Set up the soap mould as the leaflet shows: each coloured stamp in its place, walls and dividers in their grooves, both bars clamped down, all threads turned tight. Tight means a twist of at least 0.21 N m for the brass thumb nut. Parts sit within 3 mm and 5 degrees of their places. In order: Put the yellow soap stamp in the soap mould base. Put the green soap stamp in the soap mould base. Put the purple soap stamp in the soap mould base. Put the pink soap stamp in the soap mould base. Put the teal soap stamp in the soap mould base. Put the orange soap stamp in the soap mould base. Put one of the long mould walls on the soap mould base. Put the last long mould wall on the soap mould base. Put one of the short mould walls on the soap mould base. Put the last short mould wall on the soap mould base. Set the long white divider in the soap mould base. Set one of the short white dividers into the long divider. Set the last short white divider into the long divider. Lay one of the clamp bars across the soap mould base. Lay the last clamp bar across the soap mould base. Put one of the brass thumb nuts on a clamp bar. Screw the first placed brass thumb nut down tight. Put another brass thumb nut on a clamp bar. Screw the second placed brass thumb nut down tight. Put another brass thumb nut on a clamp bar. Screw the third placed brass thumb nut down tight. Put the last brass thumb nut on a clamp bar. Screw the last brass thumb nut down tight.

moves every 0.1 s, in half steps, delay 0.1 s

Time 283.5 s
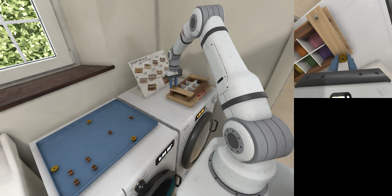C533 R540620466500600500407500464026e552513387

hold
hold
R501500498500476500500
R501500498500434500500
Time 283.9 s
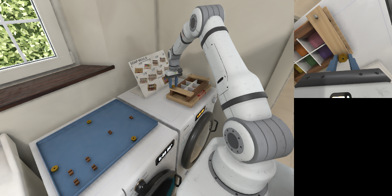C533 R540620466500600500407500464034e552513387

R500500500500400500500
R500500500500386500500
R500500500499384502500
R500500500499384502500
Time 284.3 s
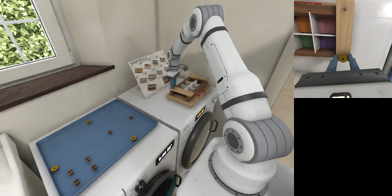C533 R540620466501600500451500413034e552513387

R500500500500384503500
R500500500500384503500
R501498498499386502500
R500500500500386500500
